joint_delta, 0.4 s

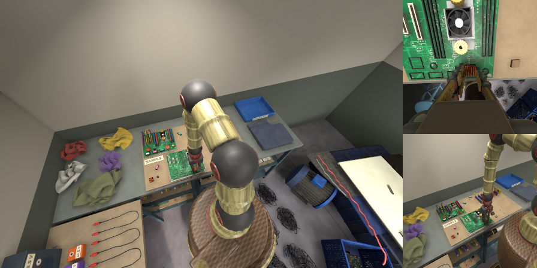R joints 15 19 52 105 6 3 0, 389 -94 48, 0 0 -100, -36 -93 -1, 27. Torso joints 412. Base. Camera 35 143 1044, 46 -37 -81, -63 -78 0

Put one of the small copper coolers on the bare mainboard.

R500502495501494503506510 B500500500
